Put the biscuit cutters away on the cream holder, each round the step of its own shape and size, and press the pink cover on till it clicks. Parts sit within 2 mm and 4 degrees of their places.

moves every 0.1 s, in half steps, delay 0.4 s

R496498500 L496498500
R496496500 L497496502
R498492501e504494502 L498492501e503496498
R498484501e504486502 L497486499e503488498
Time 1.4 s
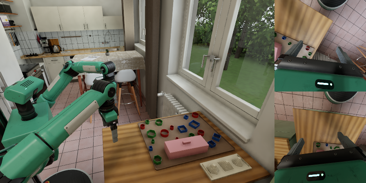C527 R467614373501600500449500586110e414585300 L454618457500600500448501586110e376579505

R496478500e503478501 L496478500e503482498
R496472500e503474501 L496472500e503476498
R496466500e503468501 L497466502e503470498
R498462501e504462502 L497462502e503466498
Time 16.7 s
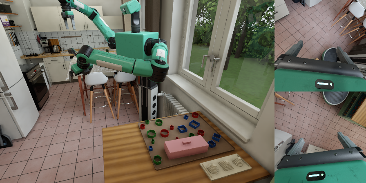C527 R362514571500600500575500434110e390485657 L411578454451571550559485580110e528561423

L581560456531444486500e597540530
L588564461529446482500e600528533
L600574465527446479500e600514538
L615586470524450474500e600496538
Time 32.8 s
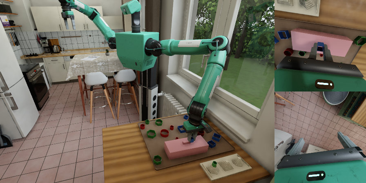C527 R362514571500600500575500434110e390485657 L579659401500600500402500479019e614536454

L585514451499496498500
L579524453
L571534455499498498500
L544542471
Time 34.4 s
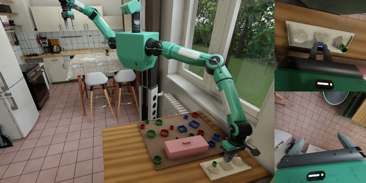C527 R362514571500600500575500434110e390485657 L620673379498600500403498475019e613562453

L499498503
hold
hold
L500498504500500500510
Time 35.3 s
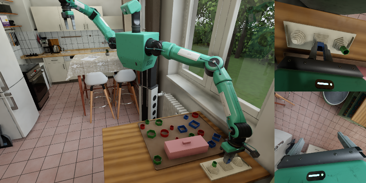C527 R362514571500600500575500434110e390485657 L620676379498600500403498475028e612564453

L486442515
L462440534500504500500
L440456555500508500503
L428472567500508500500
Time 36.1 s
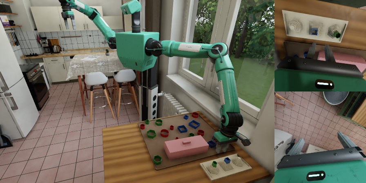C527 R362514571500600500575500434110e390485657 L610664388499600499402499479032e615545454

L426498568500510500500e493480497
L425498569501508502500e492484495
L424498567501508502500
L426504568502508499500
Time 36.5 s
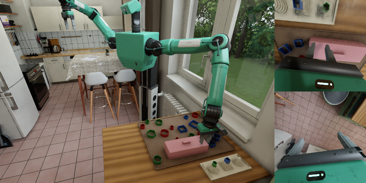C527 R362514571500600500575500434110e390485657 L593663403499600499401499485032e614534455

L429514564500508500500
L438536556500508500500
L451556543500508500500
L473558525
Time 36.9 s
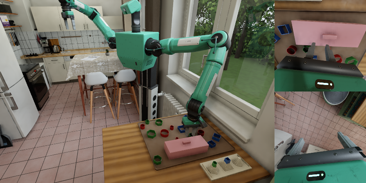C527 R362514571500600500575500434110e390485657 L577663417499600500400499492032e613530454

L495548510500502500500
L500526504
hold
hold
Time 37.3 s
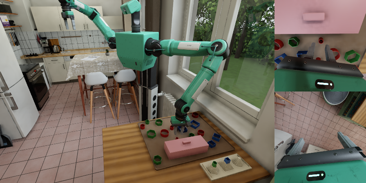C527 R362514571500600500575500434110e390485657 L564673428500600500400500498032e614541453

hold
hold
L502514499
L501528497
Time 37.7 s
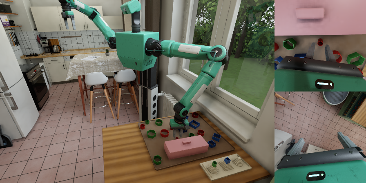C527 R362514571500600500575500434110e390485657 L564678429500600500400500498032e614549453

L502530499
L501524502
L501514502
L499504503
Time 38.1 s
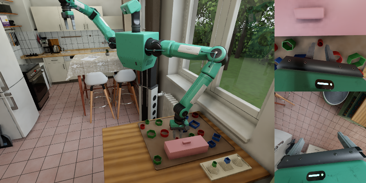C527 R362514571500600500575500434110e390485657 L564680428500600500400500498032e614550453

hold
L501498502500500500481
hold
hold
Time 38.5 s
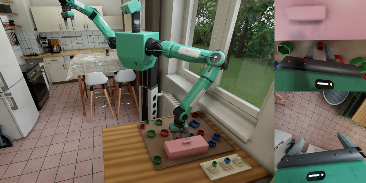C527 R362514571500600500575500434110e390485657 L564685428500600500400500498032e615556454

hold
L501494502
L501466502
L506434499
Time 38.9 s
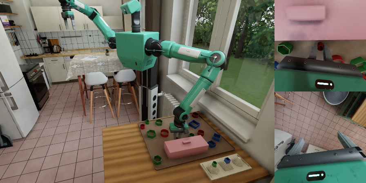C527 R362514571500600500575500434110e390485657 L564685428500600500400500498019e615556454

L523420488
L543420479
L564438466500502500500
L579460457
L586480453
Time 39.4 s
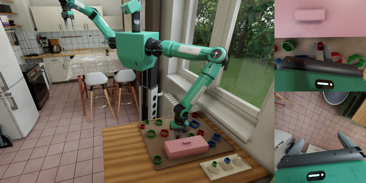C527 R362514571500600500575500434110e390485657 L565678428500600500400500498019e614548453

L589492451500502500500
L591496450
L591498450
L589498454500502500500
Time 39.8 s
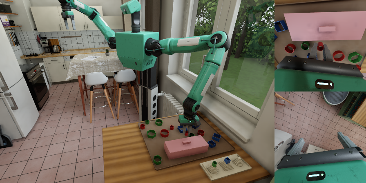C527 R362514572500600500575500434110e390485657 L578664420500600500400500499019e612529453

L589498454
L588500452499502498500
L589500451
L589502454499502498500
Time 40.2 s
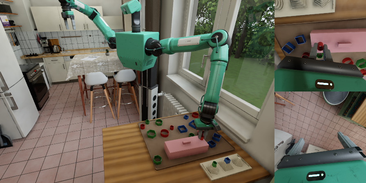C527 R362514571500600500575500434110e390485657 L597663409499600500400499500019e613529455

L589506454
L586512453
L579520457499502498500
L553530472
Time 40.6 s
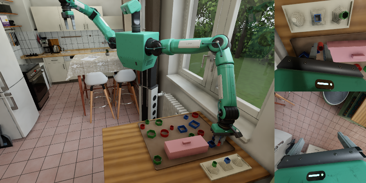C527 R362514571500600500575500434110e390485657 L617664397499600500400499501019e615536455

L526536489
L509522499
hold
L499496503500500500500
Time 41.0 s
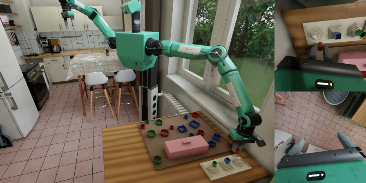C527 R362514571500600500575500434110e390485657 L636667386499600500400499503019e615552454

hold
L501498502
hold
hold
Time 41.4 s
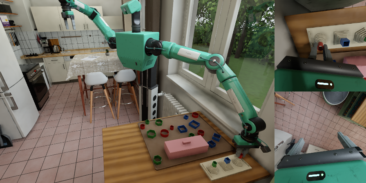C527 R362514571500600500575500434110e390485657 L640672384500600500400500503019e613560453

L499504503
L499508503
L499510503
L501508502
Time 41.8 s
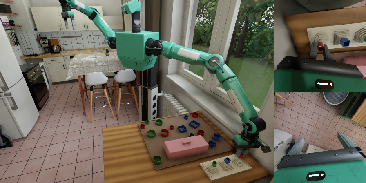C527 R362514571500600500575500434110e390485657 L640672384500600500400500503019e613561453

L501506502
L499504503
L499502503
hold
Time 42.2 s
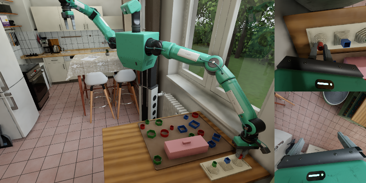C527 R362514571500600500575500434110e390485657 L640674384500600500400500503019e613563453

hold
L501498502500500500510
hold
L499498503
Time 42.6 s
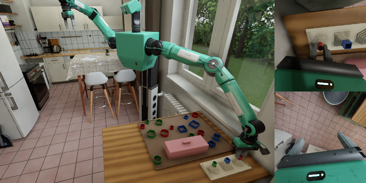C527 R362514571500600500575500434110e390485657 L640676384500600500400500503019e612564453

hold
L498478504
L495444503
L472432503500498500500
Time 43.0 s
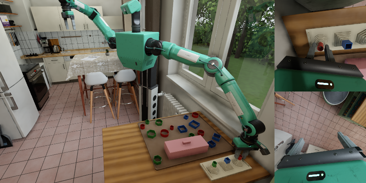C527 R362514571500600500575500434110e390485657 L640676384500600500400500503029e612565453

L432448504500494500500
L404470504500494500511
L395486505500494500500
L391496509501492502500
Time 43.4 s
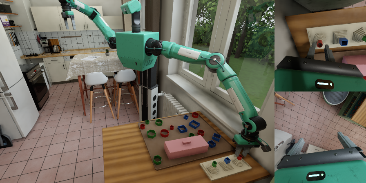C527 R363514571499600500575500434110e390485657 L639668384500600500400500503029e614558453

L393498516501492502500
L396496521498494501500
L396496525498494501500
L396498530500494500500
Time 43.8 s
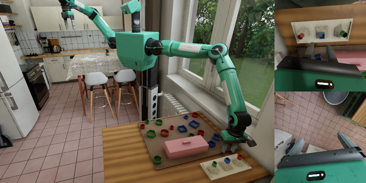C527 R362514571500600500575500433110e390485657 L617663385500600500400500498040e615546454

L397498534500492500500
L398498540501492502500
L401498545501494502500
L405498552500494500500
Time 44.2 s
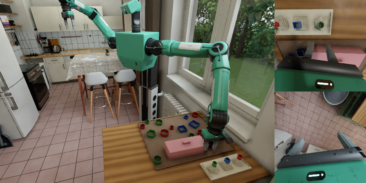C527 R362514571499600500575500434110e390485657 L594663390500600500400500493040e615544454

L406496557498492501500
L412496563501492502500
L415498568501494502500
L421498571500494500500
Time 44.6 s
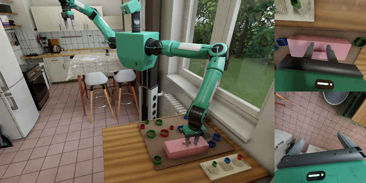C527 R362514571500600500575500434110e390485657 L572663399500600500401500487040e615546454

L423498577500492500500
L426500582501492502500
L432498585501494502500
L437498589500494500500
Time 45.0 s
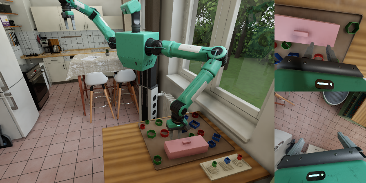C527 R362514571500600500575500434110e390485657 L552663412500600500402500482040e614550453

L440500594500494500500
L447502595500494500500e484546493
L451504597500492500500
L454508598501492502500
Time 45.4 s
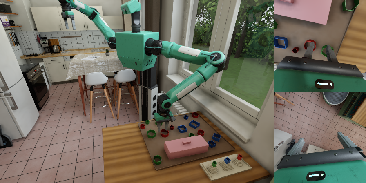C527 R362514571500600500575500434110e390485657 L536663431500600500403500477040e613557452

L460516601501494502500
L464526596500494500500
L468538594500494500500
L476546573500496500500
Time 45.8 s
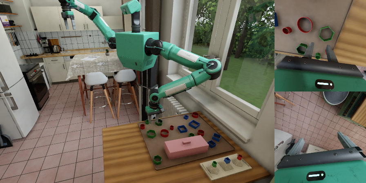C527 R362514571500600500575500434110e390485657 L524664452500600499404500471040e609568451

L490550541
L497540518
hold
L501502502
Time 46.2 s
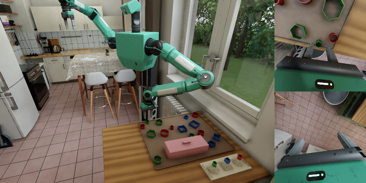C527 R362514571500600500575500434110e390485657 L517671473500600500406499467040e604586453

hold
L503498501500498500500
hold
hold
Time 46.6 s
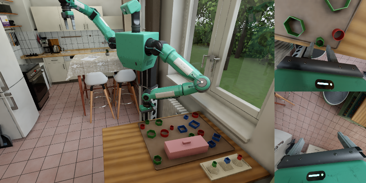C527 R362514571500600500575500434110e390485657 L516678476500600500406500467040e602594456

L502514499
L503528498
L504530500
L503526501
L503518501
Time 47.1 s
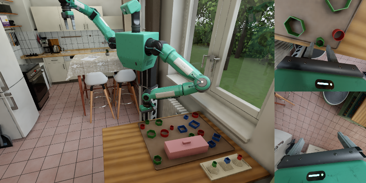C527 R362514571500600500575500434110e390485657 L516678476500600500406500466040e602594456

hold
L501500502
L501500502500498500481
hold
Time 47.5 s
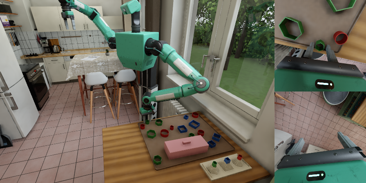C527 R362514571500600500575500434110e390485657 L516684475500600500406500466040e601596458

hold
hold
L502494499
L501466490
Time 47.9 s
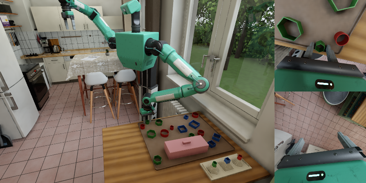C527 R362514571500600500575500434110e390485657 L516685476500600500406500465034e601597458

L500436477
L501428451500502500500
L502434426
L505448408502502499500
